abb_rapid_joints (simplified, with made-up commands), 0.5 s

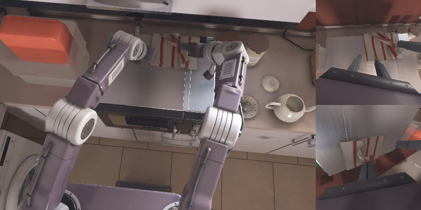R joints 13 59 51 51 54 -50, 697 -159 1261, 50 53 -69, -32 85 42, 2. L joints -21 51 55 -2 47 3, 646 -19 1271, 43 -15 -89, -32 -95 0, 47. Torso joints 918. Camera 158 -109 2122, 32 4 -95, 10 -99 0
T_ROB_R: MoveAbsJ [12.9,59.5,51.2,50.8,54.0,-49.9], v10, fine, tool0;
T_ROB_R: g_MoveTo 1.9;
T_ROB_L: MoveAbsJ [-20.5,50.6,54.8,-1.6,47.2,2.7], v10, fine, tool0;
T_ROB_L: g_MoveTo 47.1;
Set_torso [917.8];

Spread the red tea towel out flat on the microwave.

T_ROB_R: MoveAbsJ [16.6,63.5,45.5,55.3,59.5,-52.3], v50, fine, tool0;
T_ROB_R: g_MoveTo 0.0;
T_ROB_L: MoveAbsJ [-23.4,57.5,44.8,-2.5,47.3,4.2], v100, fine, tool0;
